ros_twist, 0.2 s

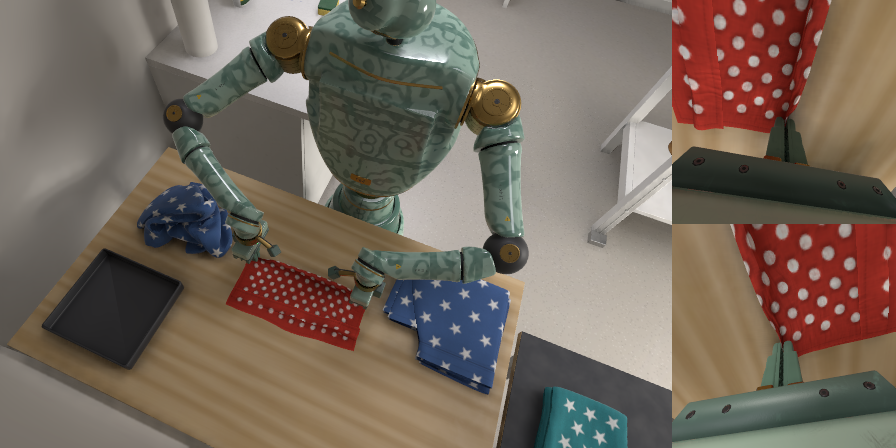R 416 -203 14, 0 0 -100, 100 -1 0, 2. L 410 118 14, -1 0 -100, -100 0 1, 2. Base. Camera 827 155 1090, -48 -15 -86, -38 92 5

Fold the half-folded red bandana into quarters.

right_twist: {linear: {x: 0.000, y: 0.000, z: 0.000}, angular: {x: 0.00, y: 0.00, z: 0.00}}
right_gripper: {position: 0.005}
left_twist: {linear: {x: 0.000, y: 0.000, z: 0.000}, angular: {x: 0.00, y: 0.00, z: 0.00}}
left_gripper: {position: 0.005}
cmd_vel: {linear: {x: 0.000, y: 0.000}, angular: {z: 0.00}}
